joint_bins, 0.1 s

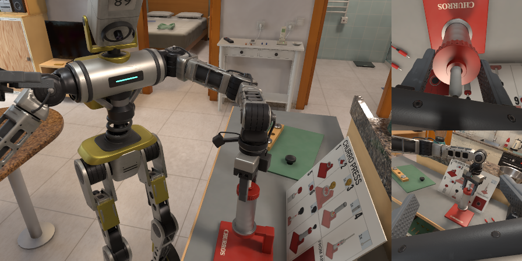R joints 14 51 57 131 -47 86 -33, 251 -263 514, 43 90 -11, 83 -34 43, 110. L joints 83 15 -73 61 76 -100 67, 558 95 227, 0 0 -100, -39 92 0, 57. Torso joints 468. Base. Camera 946 -384 737, -68 54 -49, 62 78 0

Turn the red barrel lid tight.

128 128 128 128 128 128 128 255 128 129 127 129 128 129 87 110 128 128 128 128
